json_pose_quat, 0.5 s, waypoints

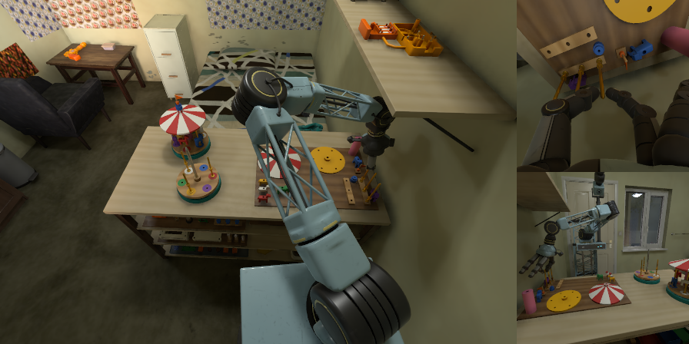R 596 -345 156, -5 -28 -96, 88 -48 9, 10, tips 0 -18 176, 30 125 157, 0 15 178, -30 124 157. Camera 15 197 899, 61 -5 -79, -8 -100 0
{"arm": {"position": [0.596, -0.345, 0.156], "rotation": [0.109, 0.854, 0.500, -0.095], "gripper": 0.010, "thumb": [0.000, -0.018, 0.176], "index": [0.030, 0.125, 0.157], "middle": [0.000, 0.015, 0.178], "ring": [-0.030, 0.124, 0.157]}}

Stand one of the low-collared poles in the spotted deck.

{"arm": {"position": [0.596, -0.344, 0.165], "gripper": 0.000, "thumb": [0.000, -0.010, 0.173], "index": [0.030, 0.121, 0.160], "middle": [0.000, 0.003, 0.174], "ring": [-0.030, 0.119, 0.162]}}
